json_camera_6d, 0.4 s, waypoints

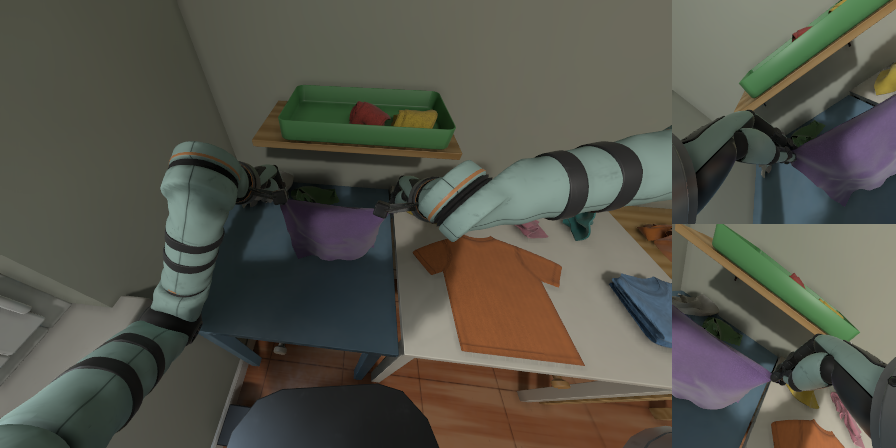R 114 -29 453, -18 46 87, 17 -85 49, 0, tips 11 48 99, 17 37 103, 3 44 105. L -113 -53 471, 21 49 85, 1 86 -50, 0, tips 12 -38 105, 20 -42 106, 4 -39 105. Base. Head -3 41. Camera 1345, 1 -65 -76
{"right": {"position": [0.114, -0.029, 0.453], "rotation": [-0.968, -0.239, -0.077, 0.172, -0.854, 0.491], "gripper": 0.000, "thumb": [0.011, 0.048, 0.099], "index": [0.017, 0.037, 0.103], "middle": [0.003, 0.044, 0.105]}, "left": {"position": [-0.113, -0.053, 0.471], "rotation": [0.978, -0.110, -0.176, 0.007, 0.864, -0.503], "gripper": 0.000, "thumb": [0.012, -0.038, 0.105], "index": [0.020, -0.042, 0.106], "middle": [0.004, -0.039, 0.105]}, "base": [0.000, 0.000, 0.000], "head": [-0.049, 0.719]}

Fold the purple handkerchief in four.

{"right": {"position": [0.111, -0.008, 0.446], "rotation": [-0.969, -0.237, -0.071, 0.173, -0.853, 0.492], "gripper": 0.000, "thumb": [0.014, 0.049, 0.099], "index": [0.017, 0.034, 0.101], "middle": [0.004, 0.039, 0.103]}, "left": {"position": [-0.115, -0.030, 0.464], "rotation": [0.978, -0.111, -0.174, 0.008, 0.863, -0.506], "gripper": 0.000, "thumb": [0.014, -0.053, 0.099], "index": [0.017, -0.031, 0.101], "middle": [0.004, -0.034, 0.103]}, "base": [0.001, 0.000, 0.001], "head": [-0.049, 0.719]}
